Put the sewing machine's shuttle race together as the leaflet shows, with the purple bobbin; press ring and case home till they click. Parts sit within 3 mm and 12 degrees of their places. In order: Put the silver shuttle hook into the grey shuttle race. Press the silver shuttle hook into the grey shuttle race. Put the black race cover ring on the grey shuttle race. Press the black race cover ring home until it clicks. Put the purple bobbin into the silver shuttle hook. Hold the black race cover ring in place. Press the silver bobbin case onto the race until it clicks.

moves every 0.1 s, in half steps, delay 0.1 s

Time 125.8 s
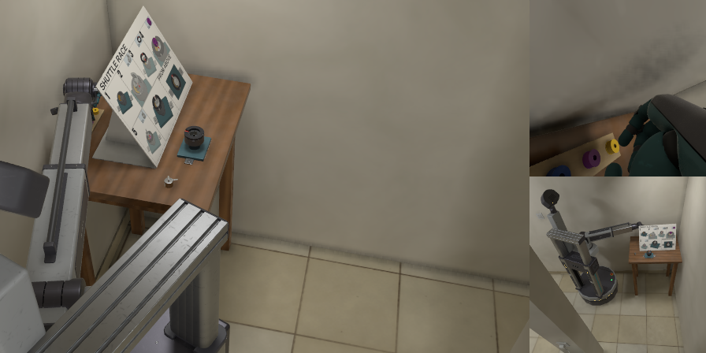C544 R388825650520596520461489591008t517529604i518566605m506537587r491531578l482532571e396780591

R497518505
R495526505500498498500
R495528505
R495526505
R497524503
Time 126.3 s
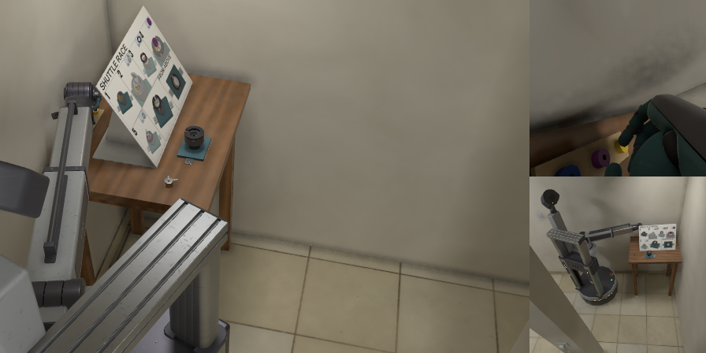C544 R388830651520596520460490591008t517529604i518566605m506537587r491531578l482532571e395784593

R496520501
R498514500
R498508500
R498504500
hold
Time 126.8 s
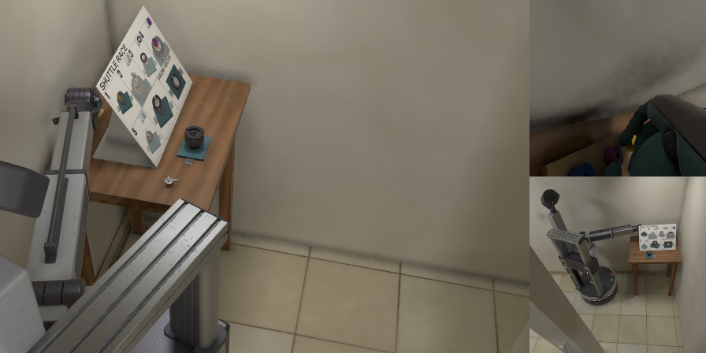C544 R388834652520596520460490591008t517529604i518566605m506537587r491531578l482532571e395788593

Rt500502500i500498500
Rt500505500i500495500
hold
Ri501495499
Rt500500499i500498499m500500499
Rt501503497i501495497m500499497r500499496l501500498
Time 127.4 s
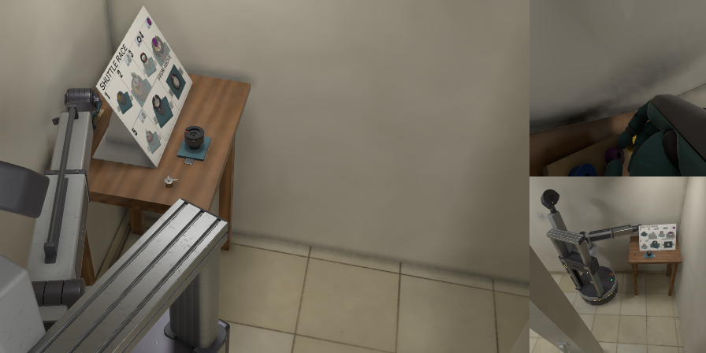C544 R388835652520596520460490591003t517532605i518563605m506537587r491531578l482532571e395788593

Rt501507496i501493496m500498496l501499496
Rm500498496r500499496l502499496
Rt500508497i501493497m500498496r500499496l502499496
Rt500507497m500498496r500499496l502500496
Rt500508496m500499496r500499496l501499496
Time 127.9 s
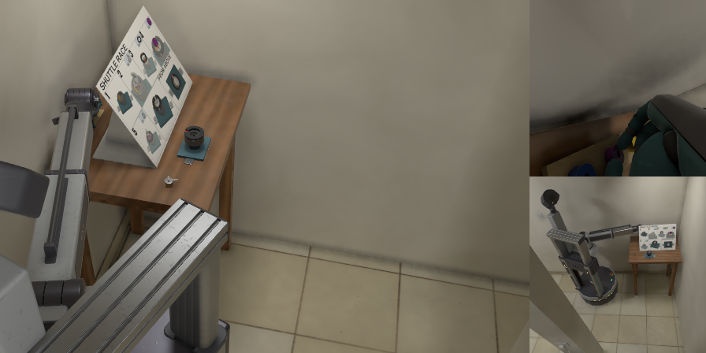C544 R388834652520596520460490591000t518532604i519561604m507534582r492530575l483531566e395788593

Ri502492496m500499496r500499496l501499496
Rm500499496r500499496l500500497
R498500500m500499496r500499496
R498492500i501492496m500499496r500499496l500500498
R497484497m500499496r500499496l500500498
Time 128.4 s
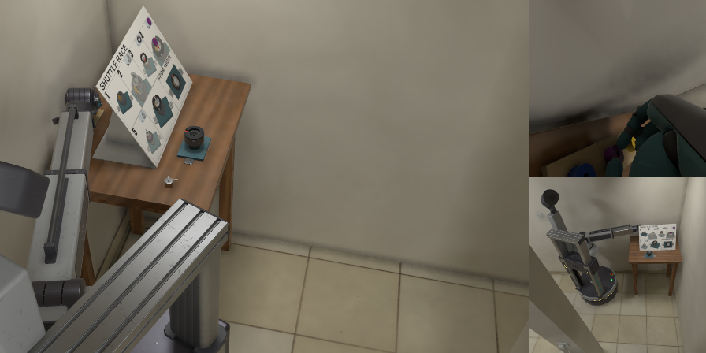C544 R388834652520596520460490591000t518533604i519561604m507532575r492529569l483530560e395787593

R498478484502504502500
R501476467503508503500t501507496m500500497r500500497l501501499
R502470444503510503500t501505497i501494497l501501499
R502462428503514505500t500502498i500496498
R501454416505518511500t500503498m500501501r500501499l500500501
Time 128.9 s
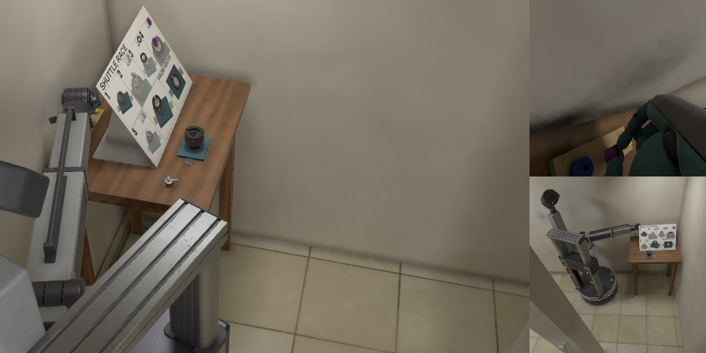C544 R388828643519596521466487593000t518534604i519562605m507532571r492528565l483531557e395782581

R502450411503520514500t500504498i501494497m500501501r499501498
R504448409502520516500m500501500
R504444409500522518500t500505497i502493496m500500499l501500500
R506442408498526517500t500506497i502492496r500500498
R506438410496528517500t500507496i502491495
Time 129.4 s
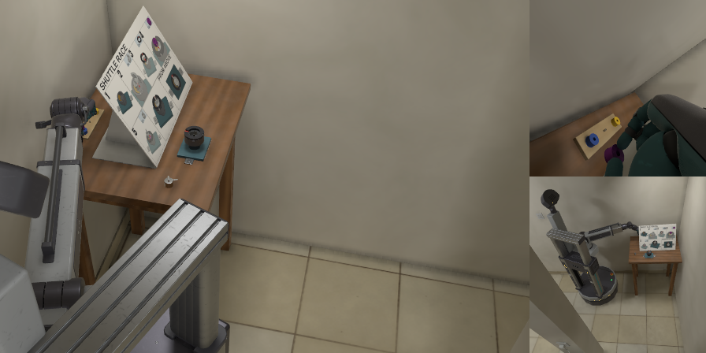C544 R389815621509597521484481597000t518534604i519562605m507533571r492529565l483531557e396774560

R507436414493528516500i501491495m500500499
R510432420491532512500t500508496i501490495
R523426429488538509500
R540422440485544507500
R560430456487546507500
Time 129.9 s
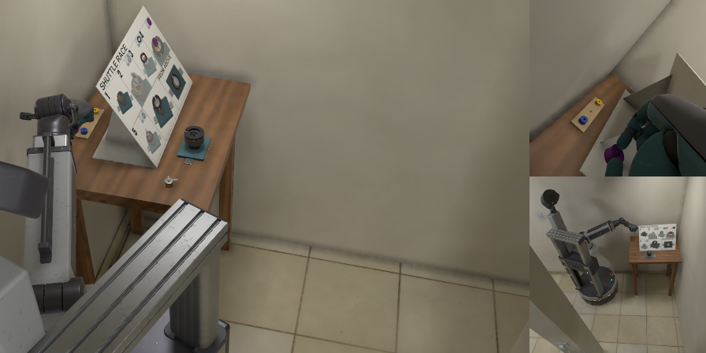C544 R392798599501599514514486598000t518534604i518561605m507533570r492529564l483531556e395759540

R576444473493546504500
R590468498500540502500
R597490521504532501500
R596512542506524499500
R592526553503518495500
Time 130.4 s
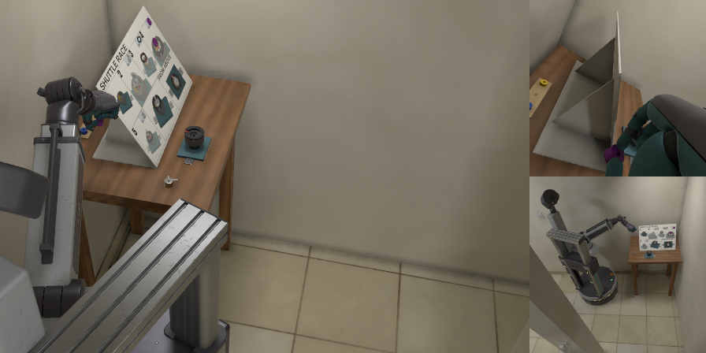C544 R413786593500599511550490586000t518534604i518561605m507533570r492529564l483531556e404748539

R587538558499512496500
R583542559497510497500
R581546560493510497500
R579548560489508496500
R579550560487508497500
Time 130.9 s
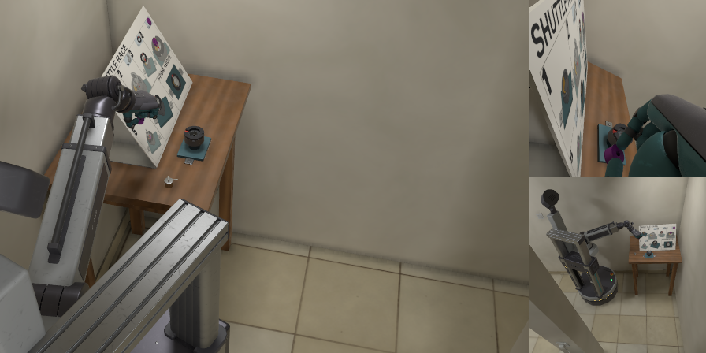C544 R436796607503600509559491580000t518534604i518561605m507533570r492529564l483531556e420755554

R579554558487506499500
R579554558485506499500
R577554558485506499500
R572550553486506501500
R561544544488504501500
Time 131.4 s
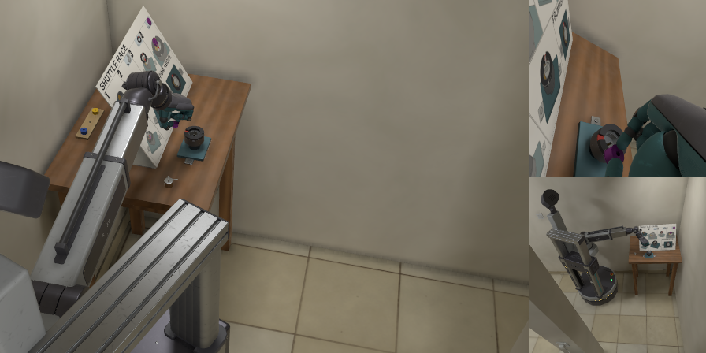C544 R459811624503600494565503576000t518534604i518561605m507533570r492529564l483531556e440765580

R542536531492502500500
R524526517496502499500
R508514506t500506497i502491495
R500504502t500504498i501494496
Rt500503499i501494497m500500501l500500502
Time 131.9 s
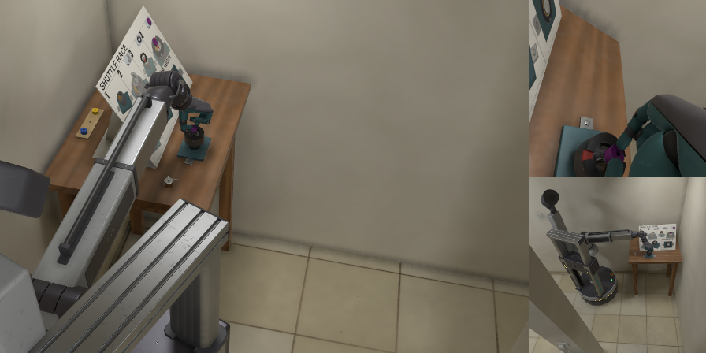C544 R468819629502599488566507575000t518534604i519561605m507533570r492529564l483531556e446769587

Rm500500502r500501500
Ri501495497m500500503l501500503
Rt500504498m500500503
hold
R498496498
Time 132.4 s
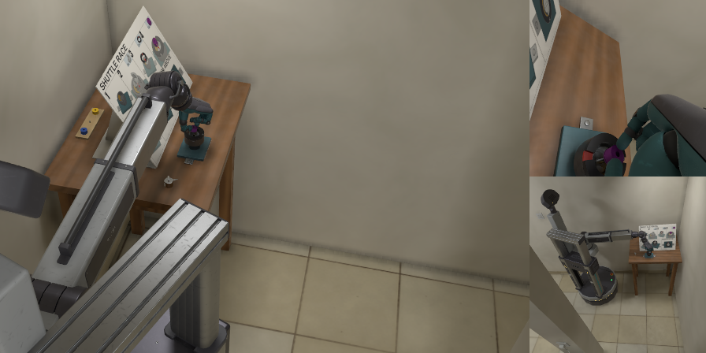C544 R468819629502599489566507575000t518533605i518561605m507532573r492529566l483531558e445769587

hold
hold
hold
R498500500r499500500l500500502
R498504500500500498500
R498506500499498496500
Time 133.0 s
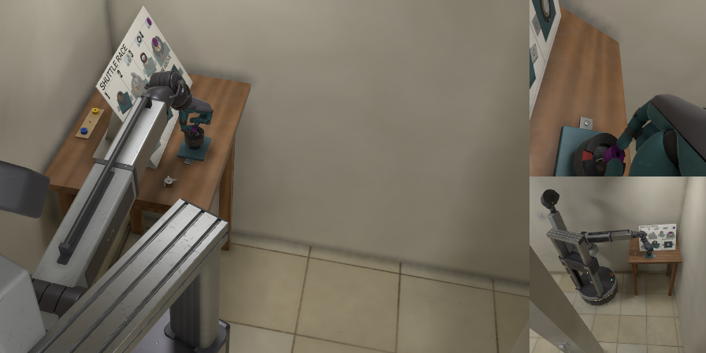C544 R468819629503599488566507575000t518533605i518561605m507532573r492529566l483530559e445770587

R498508500501498494500
R498510500500500492500
R498510500
R498510500499500496500
R498510498
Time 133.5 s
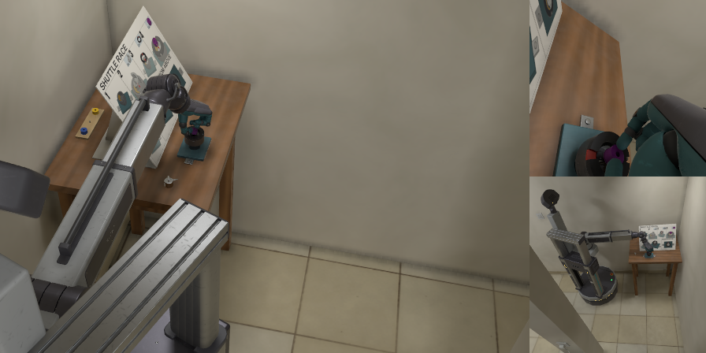C544 R468821629508599488566504575000t518533605i518561605m507532573r492529567l483530559e444773588

R498508498
R498506498
R498504500
R498504500t500504497
R498500500t500505497i501494497m500500499r500500497l501501500
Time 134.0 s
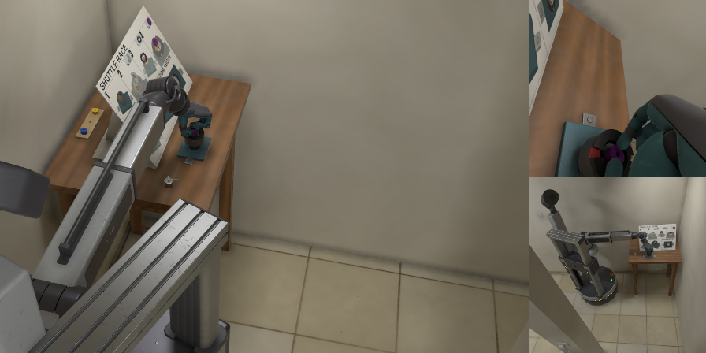C544 R468823629508599488566504575000t518533605i518561605m507532573r492529567l483530559e443774587

Rt500506497m500500498l501501499
hold
Rm500500498r500500497l501500499
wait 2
R498498500m500500499
Rt500502499i501497499r500500499
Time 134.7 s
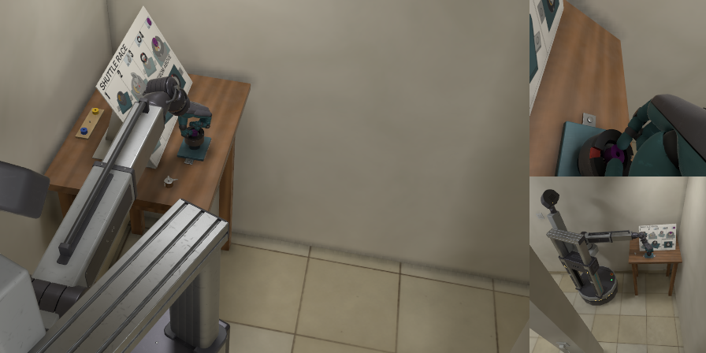C544 R468823629508599488566504575000t518533604i518561605m507533571r492529564l483531557e443774587

Rt500499500i500501500m500500501r500500501l500500501
R498494498m500500501l500500501
R497482495502498500500t500499500l500500501
R495468489506494501500t500498500i499502500m500500502r500500501l500500501
R491458471517484504500t500496500i499504501m500501508r500500505l500500505
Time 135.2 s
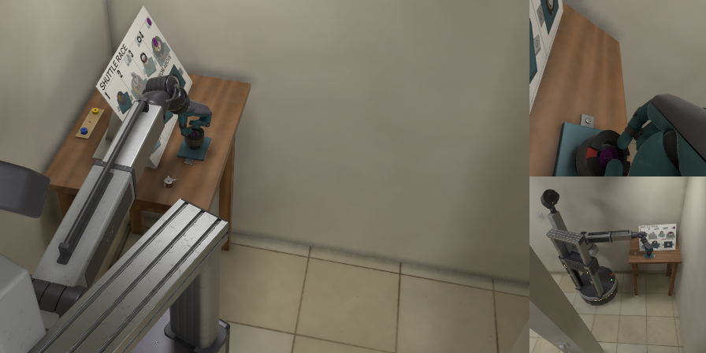C544 R468819628508599490564502577001t518532604i518562605m507532571r492529565l482531558e444771585

R487452452526474506500t500497500m500501506r499499506l501499507
R481450433530464504500m500500507r499502509l500501506
R476454421530460497500i500501500m499502508r499502506l500501503
R477462425531464491500r499502505l500501502
R480468439532472489500m499503505r500501503l500501506
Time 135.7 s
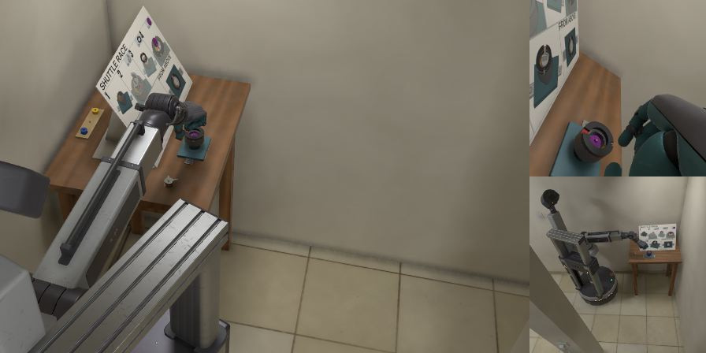C544 R463807612508598518538481590006t518529604i518566606m506534583r491531576l482531565e445767553

R484480458526480490500
R490488474519488494500m500501502
R495494489509494496500
hold
R496500501
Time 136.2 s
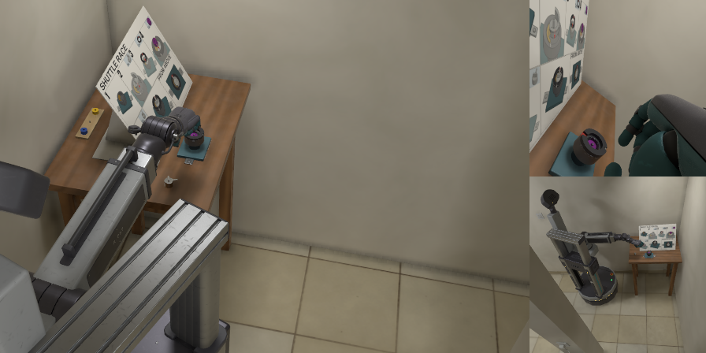C544 R462804607511594533527465590007t518529604i518567606m506536586r492531578l482532570e444770541

hold
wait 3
R500500500
hold
hold
hold
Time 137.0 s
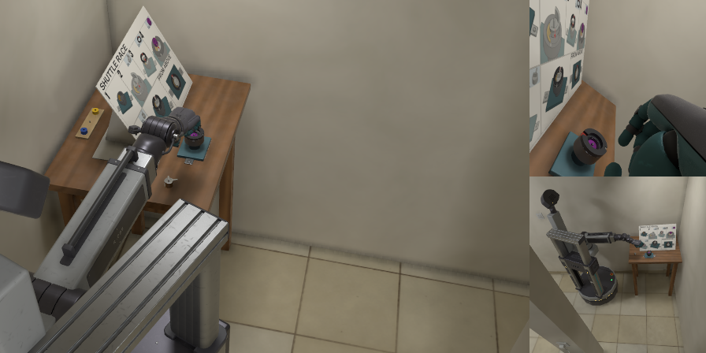C544 R462804607511594533527466590007t518529604i518567606m506536586r492531578l482532570e444770541

B499500501
B496498504
B491496508
B486494512
B481493516
B476491521
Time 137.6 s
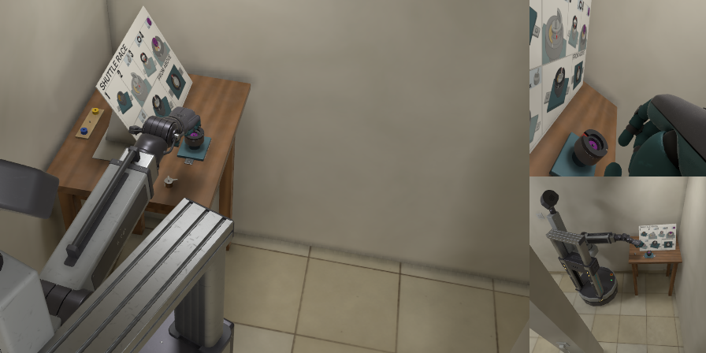C544 R462804607510594533525466590007t518529604i518567606m506536586r492531578l482532570e446770541

B471489525
B467486529
B463485532
B459483536
B454481540
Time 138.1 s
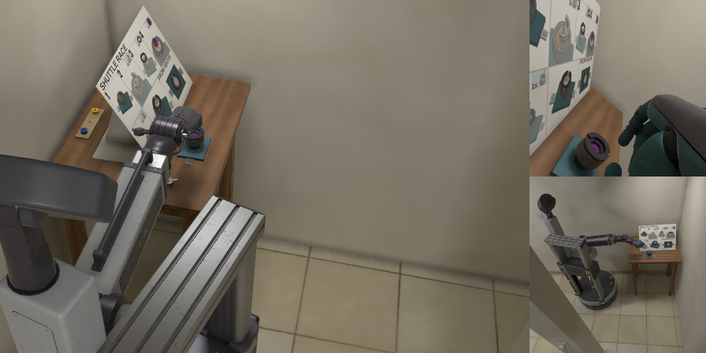C544 R462804608506594534515466593007t518529604i518567606m506536586r492531578l482532570e455770540

B451479543
B447477546
B445476549
B442475552
B439474554
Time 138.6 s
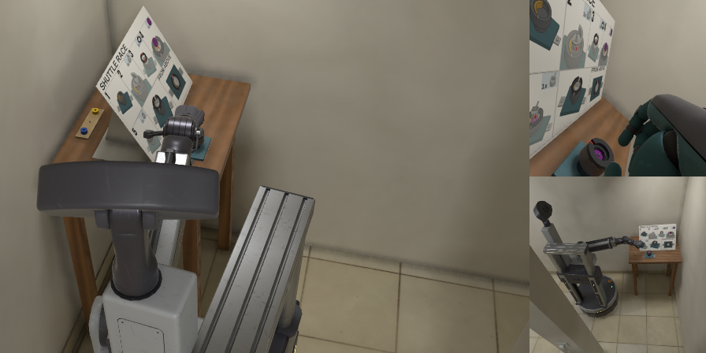C544 R463804609501594534501466594007t518529604i518567606m506536586r492531578l482532570e465770541

B436472556
B435471558
B433471559
B432470560
B432470561
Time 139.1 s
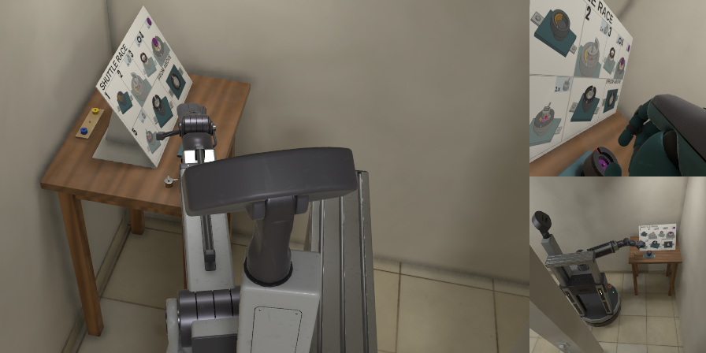C544 R463804611494594534482466592007t518529604i518567606m506536586r492531578l482532570e479770545

B431469561
B430469562
B430469562
B430469562
B431470561
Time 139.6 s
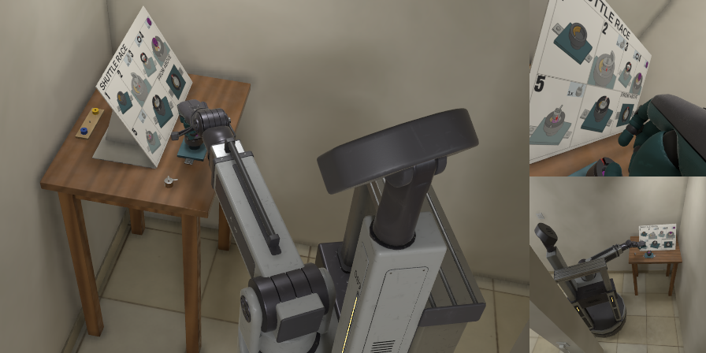C544 R463804613486594532461466585007t518529604i518567606m506536586r492531578l482532570e493770552

B432470560
B434471559
B436471557
B438473555
B439474553
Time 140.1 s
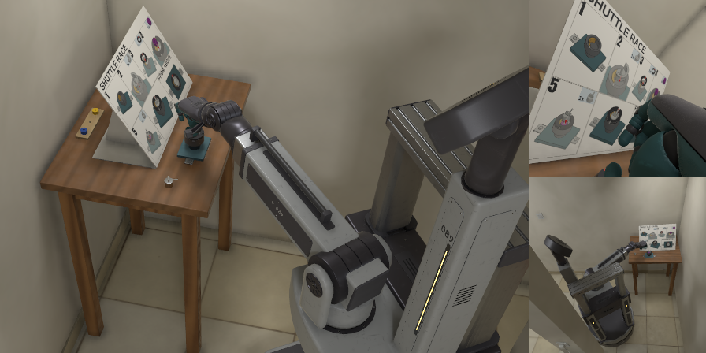C544 R463804615480594528443466575007t518529604i518567606m506536586r492531578l482532570e505770563

B442475551
B445476548
B449478545
B452480542
B456482539
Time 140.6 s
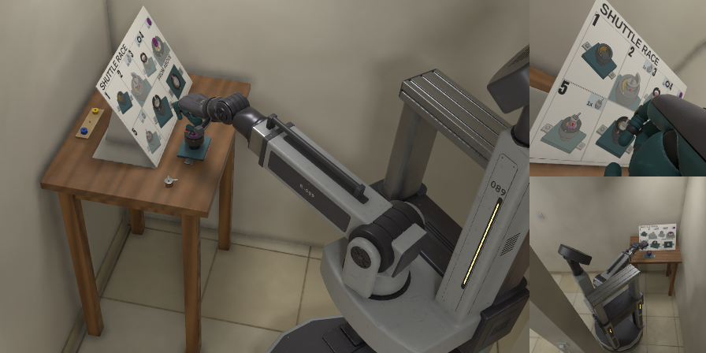C544 R462804617475594524431466563007t518529604i518567606m506536586r492531578l482532570e514770573

B460483535
B464485532
B469487528
B473489524
B477491519
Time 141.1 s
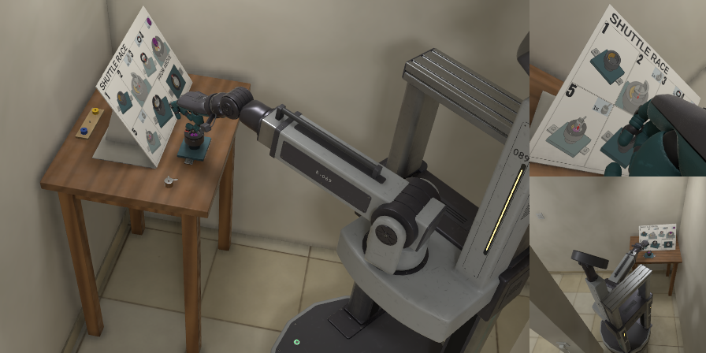C544 R461804618472594520423466553007t518529604i518567606m506536586r492531578l482532570e518770582

B482493515
B488495511
B492497507
hold
hold
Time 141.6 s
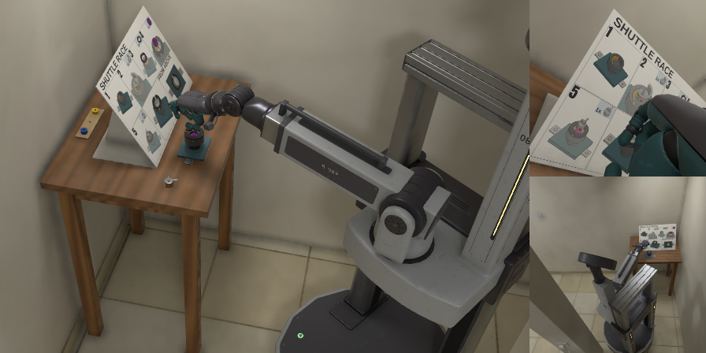C544 R461804619471594519420466550007t518529604i518567606m506536586r492531578l482532570e520770584

hold
R495504487496508500500t499502499i500497499
R492510472491518500500t500503499
R485516456488530504500t500507497i501493497m500499497r500499497l500500498
R482520444486538508500t500501500i500499500m500501501r499500500l500501501
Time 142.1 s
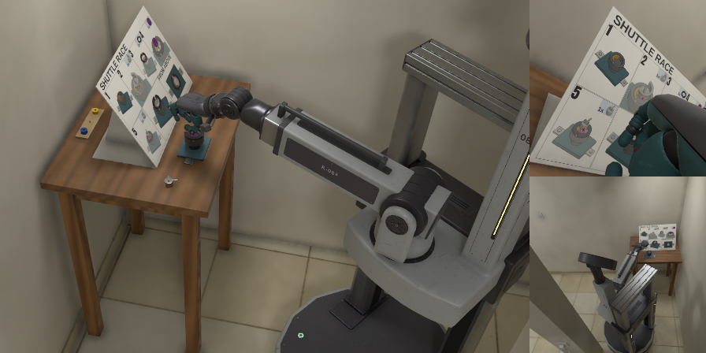C544 R460806616472594517424467556005t517530604i518565605m506536586r492531578l482532570e518771582

R479526434483544507500t500502499i500496498m500500499r500500499l501500500
R480528433481546503500t500498501i500502501m500501502r500500501l500500502
R480532438482546492500
R482536446484542479500t500498501
R484540454485538467500
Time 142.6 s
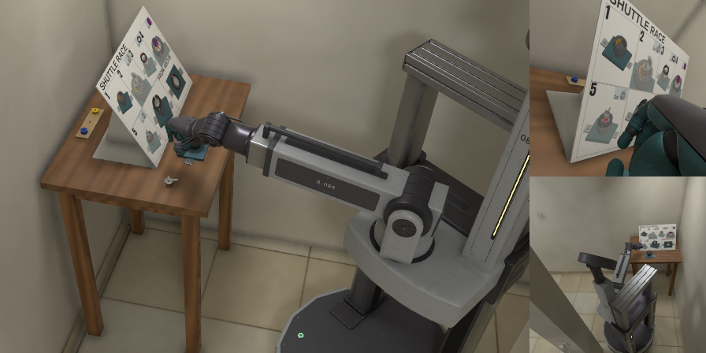C544 R455813600476596513452476585002t518532603i518563604m506536586r491531578l482532570e507774564

R489542463486534462500
R491542471489530463500
R490542478493526465500
R492534484494518472500
R494524489496512480500
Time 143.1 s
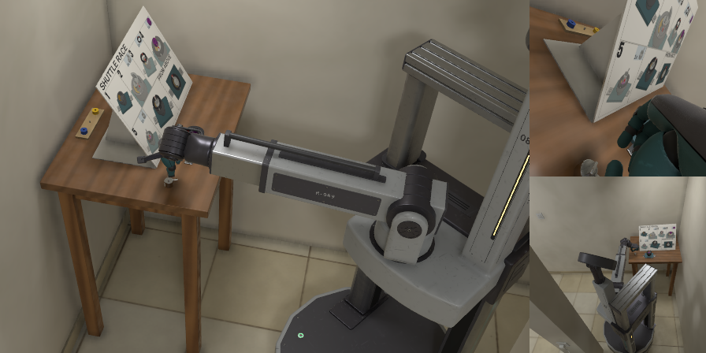C544 R453825591510599506479497598003t518531604i519563605m506536587r491531578l482532570e481778556

R497514495497506490500
R498504496498502496500
hold
hold
R500506500
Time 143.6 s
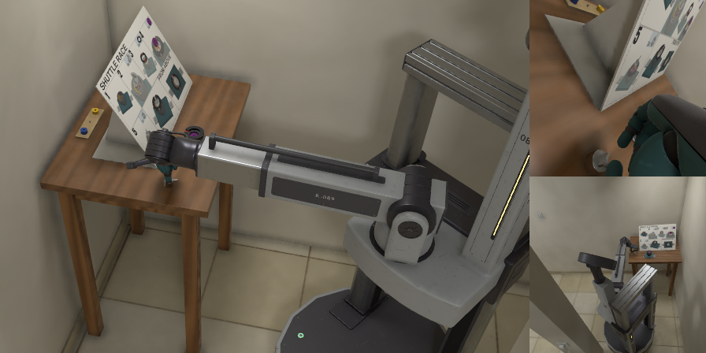C544 R453827590517599503483500598003t518531604i519563605m506536587r491531578l482532570e477779556

R502514499
R502520499
R501520497
R501516497
R499512498
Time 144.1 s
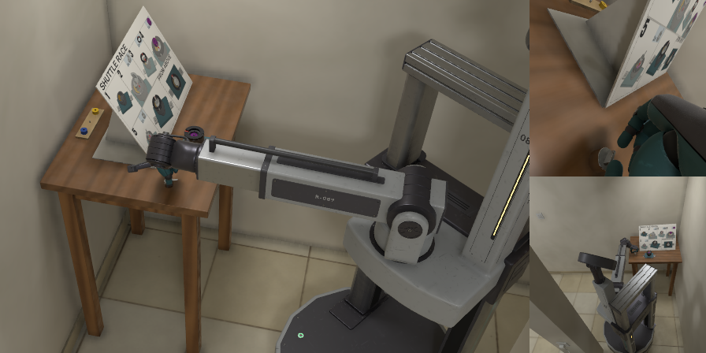C544 R454831590517598503482500598003t518531604i519563605m506536587r491531578l482532570e478782556

hold
hold
Rt500502500i500498500
Rt500505500i500495499
hold
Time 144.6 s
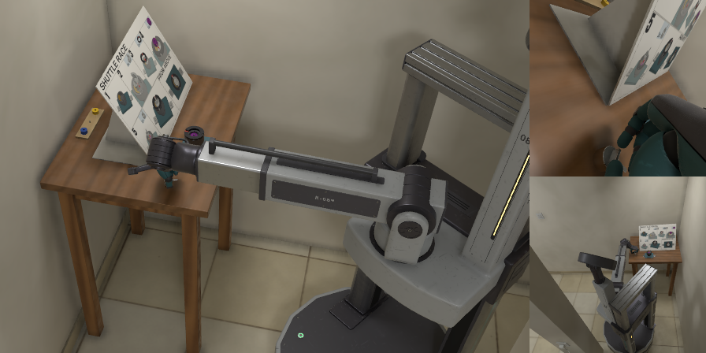C544 R454832590517599503482500598001t518533604i519562604m506536587r491531578l482532570e478783556

Rt500504500i501495499
Rt500501499i500498499r500500499
Rt501503498i501497498m500499497r500499496l501500498
Rt500503497m500498496l501500497
Rt501505498i501496498m500498496r500499496l501499497
Rt500504498m500498496r500499496l501500497
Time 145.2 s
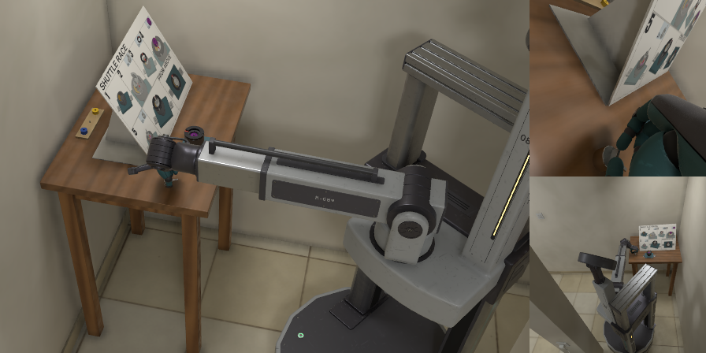C544 R454832590517599503482500598000t518535604i519559603m506535583r492530575l482531567e478783556

Rm500499496r500499496l501500497
Ri500496498r500499496
R499500498t500505497i500495498m500500497r500499496l501500498
R500492500500498500500i501494498m500499496r500499496l501500498
R500482504498492501500t500507496i501493497m500499496l501500497
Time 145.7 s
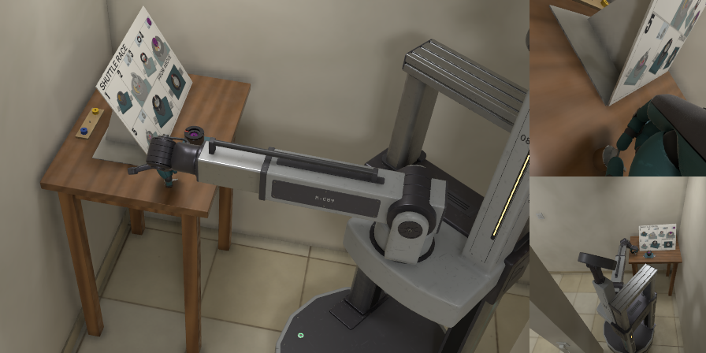C544 R453832590517599503482500598000t518535604i519559604m506534579r492529571l483531563e478783556

R498470510498480505500i502492496m500499496r500500496l501500497
R499462514498468508500t501508496i502491495m500500496r500500496l501500497
R500454521498460513500
R500450525500454516500t501509495m500500497r500500496l501500498
R500450525502450521500
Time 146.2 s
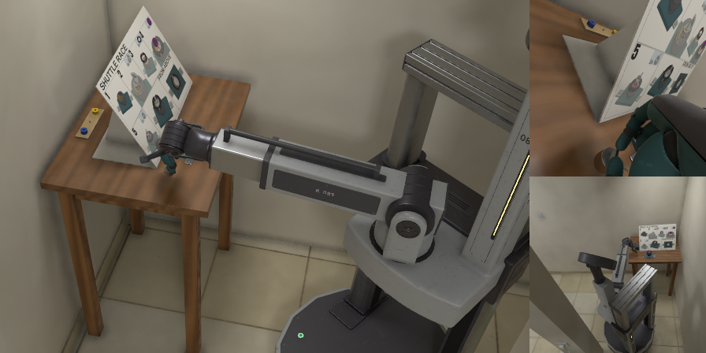C544 R453823595509599504458500591000t518535605i520559604m507533573r492529566l483531559e486776561

R500452525505450522500
R502454524508452523500
R502456524510454524500m500500499r499500498
R502460524513454525500
R502462526515454524500
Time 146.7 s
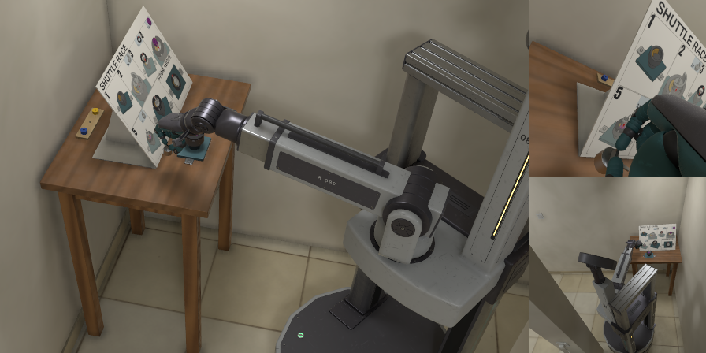C544 R453810602487599510424483563000t518535605i520559604m507533571r492529564l483531557e504769571

R503464528518452517500
R506468528520452512500
R506474528518452504500
R505482527517450498500
R505486527517448493500
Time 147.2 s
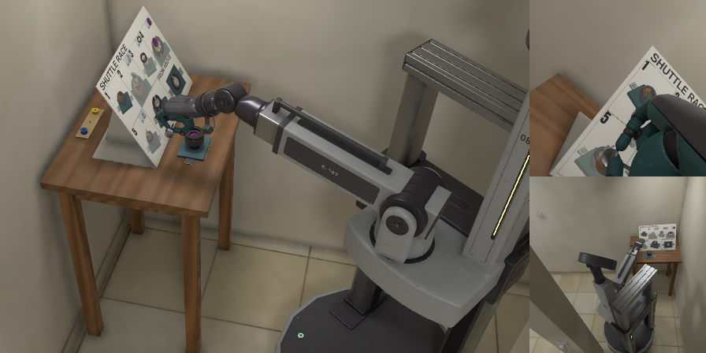C544 R454802609471594517408468521000t518535605i520559604m507533570r492528564l483531557e515768584

R508490523518448491500
R508494523516450492500
R510496522515450490500
R510498522514450488500
R510500519514450488500
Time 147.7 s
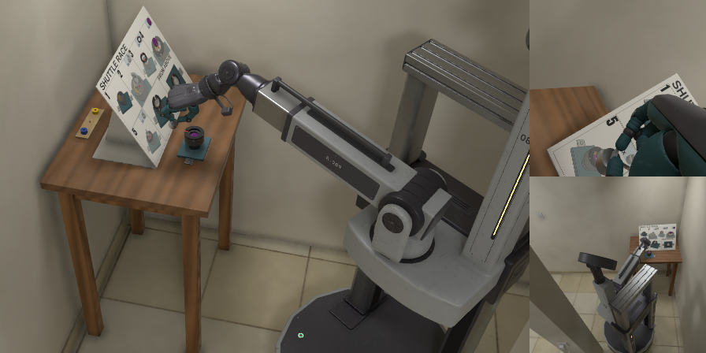C544 R456800617472594518408478468000t518535605i520559604m507533570r492528564l483531557e514763604

R510502519511450487500
R513504520510448485500
R514504522509448486500
R513506520507448487500
R513506520506448486500
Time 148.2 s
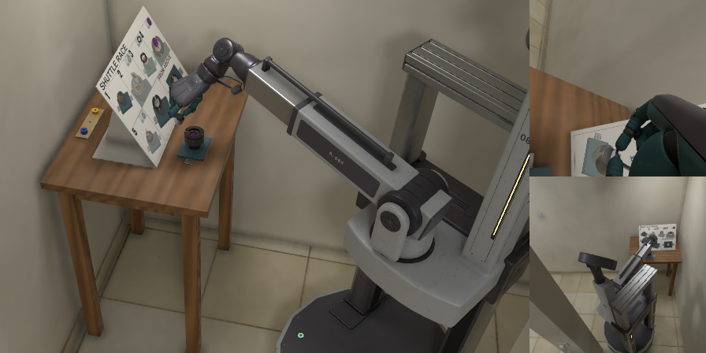C544 R460801622474595515431492428000t518535605i520559604m507533570r492528564l483531557e507759620

R516506521506448486500
R517510523501448486500
R518516522497450486500
R518534522493454483500
R518550520491460482500
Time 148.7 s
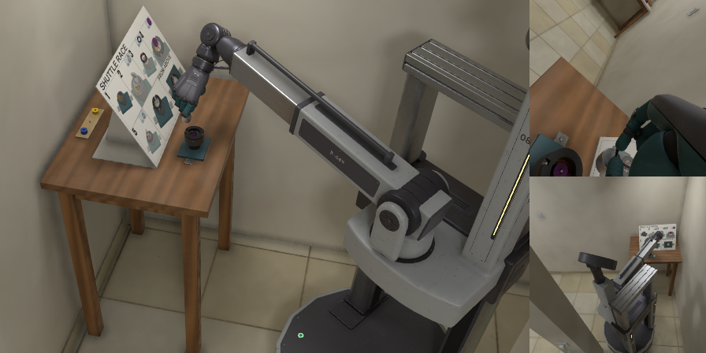C544 R464804628479598506467499406000t518535605i520559604m507533570r492528564l483531557e499759633

R512552514492474486500
R506540508495486491500
R504522503
hold
hold
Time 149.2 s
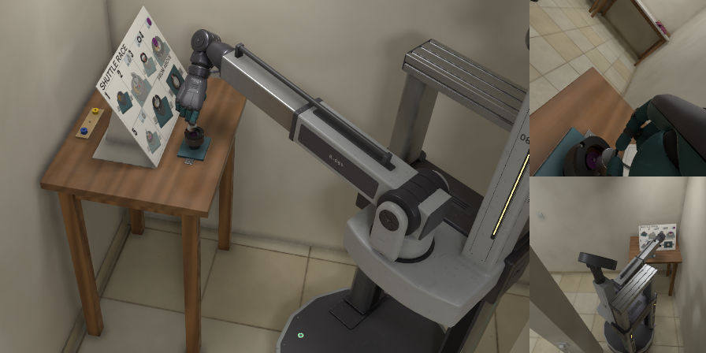C544 R467814631486599498483496401000t518535605i520559604m507533570r492528564l483531557e492768642

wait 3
R501500497
Re499502503
Re501500502
Re499498503
Re500498500
